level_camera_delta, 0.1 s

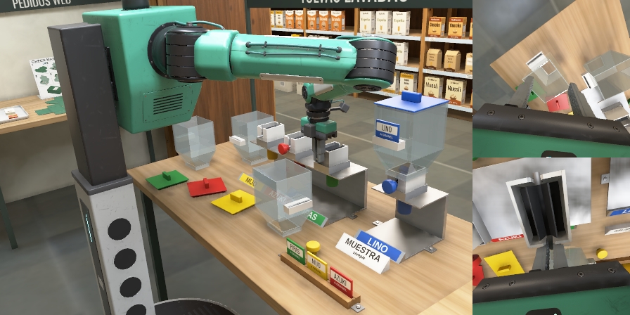R 213 521 1299, 0 100 0, 53 0 -85, 7. L -206 349 1861, 1 100 0, 98 -1 -19, 60. Base. Camera 710, -3 36 93, 100 8 0

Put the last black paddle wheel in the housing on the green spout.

R500507500500500500493 L500500500 B500500500
